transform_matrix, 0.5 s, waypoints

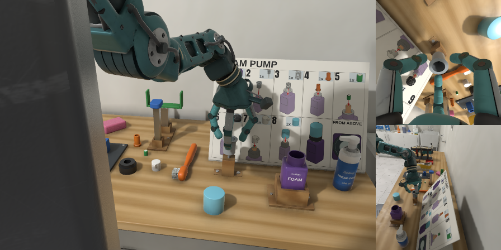R 434 -388 108, 0 1 -100, -2 100 1, 51, tips 0 -33 152, 29 17 152, -29 17 152. Base. Camera -211 -108 482, 87 -23 -44, -26 -97 -1
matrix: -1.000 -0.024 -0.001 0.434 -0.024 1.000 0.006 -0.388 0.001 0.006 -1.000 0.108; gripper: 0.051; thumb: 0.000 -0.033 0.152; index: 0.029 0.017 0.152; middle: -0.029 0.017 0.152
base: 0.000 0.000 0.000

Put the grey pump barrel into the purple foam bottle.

matrix: -1.000 -0.023 0.000 0.434 -0.023 1.000 0.004 -0.388 0.000 0.004 -1.000 0.100; gripper: 0.026; thumb: 0.000 -0.020 0.152; index: 0.020 0.011 0.152; middle: -0.020 0.011 0.152
